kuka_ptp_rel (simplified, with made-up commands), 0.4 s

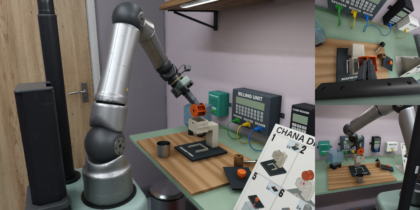R joints -36 18 9 106 -51 63 64, 493 230 232, 50 -43 -75, 0 -87 50, 1. Torso joints 532. Camera -105 -712 505, 39 89 -24, 91 -41 -3

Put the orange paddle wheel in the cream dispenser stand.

PTP_REL {A1 -0.28, A2 0.77, A3 -0.19, A4 0.99, A5 -1.09, A6 -0.97, A7 1.23}
GRIP(3.1)
